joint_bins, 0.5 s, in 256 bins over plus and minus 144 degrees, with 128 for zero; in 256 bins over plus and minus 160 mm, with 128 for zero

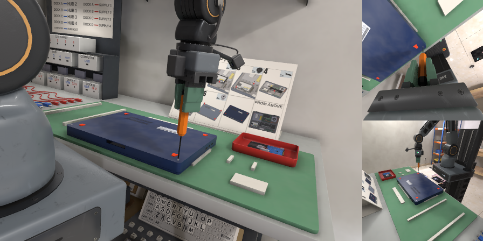R joints 7 5 131 0 44 -168, 381 -40 159, 0 0 -100, -32 -95 0, 18. Torso joints 540. Base. Camera -10 -317 257, 78 57 -27, 61 -78 12

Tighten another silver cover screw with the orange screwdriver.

129 128 128 128 128 160 26 128 128 128 128
